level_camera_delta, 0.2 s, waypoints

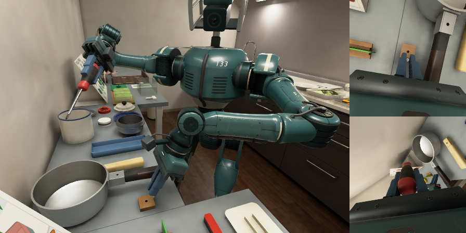R -256 130 581, -11 55 -83, 26 82 51, 29. L -44 379 384, -42 89 -14, -32 0 95, 8. Base. Camera 1280, 1 40 92, 100 -3 0

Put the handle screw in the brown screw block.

R500500500500500500472 L490502498500500500493 B500500500
